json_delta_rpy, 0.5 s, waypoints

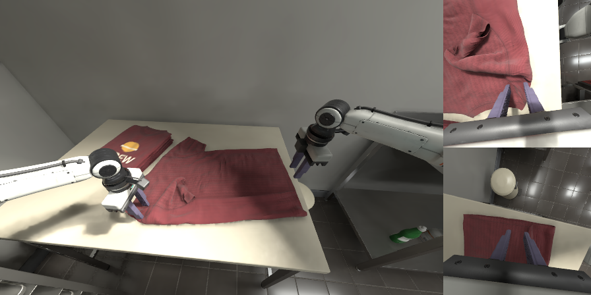R 519 -287 109, 9 0 -100, -100 0 -9, 36. L 407 295 18, 0 0 -100, -100 8 0, 36. Base. Head 0 42. Camera 154 0 559, 74 0 -67, 0 -100 0

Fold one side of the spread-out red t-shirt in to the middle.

{"right": {"position": {"x": 0.0, "y": 0.0, "z": 0.2}}, "left": {"position": {"x": 0.0, "y": 0.0, "z": 0.1}, "grip": 0.00}}
